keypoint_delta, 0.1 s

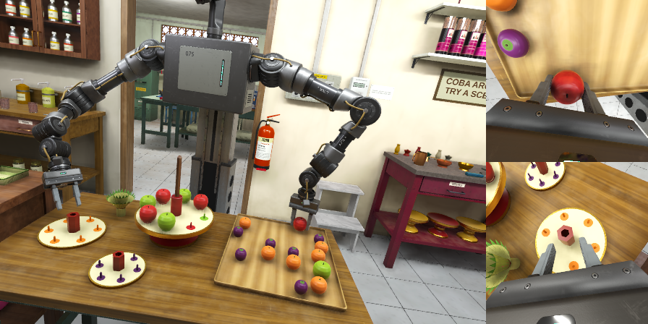R -537 488 869, 46 77 -45, -70 0 -71, 46. L 309 545 1025, 0 100 0, -90 0 44, 53. Base. Camera 578, 4 29 96, 99 -13 0

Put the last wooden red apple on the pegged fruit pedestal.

R500500500 L482468492508500496491500504 B500500500
